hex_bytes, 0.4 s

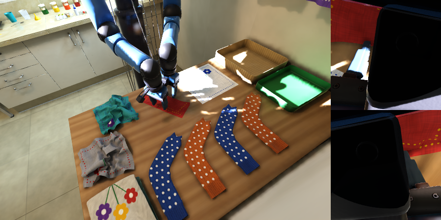R -76 571 507, 5 100 8, 86 0 -52, 54. L -30 571 581, -5 100 -8, -86 0 52, 54. Base. Camera 601, -7 77 63, 100 8 0

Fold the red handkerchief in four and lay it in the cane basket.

7F58028858008008006D77F57FE88A8008008006DB800800800
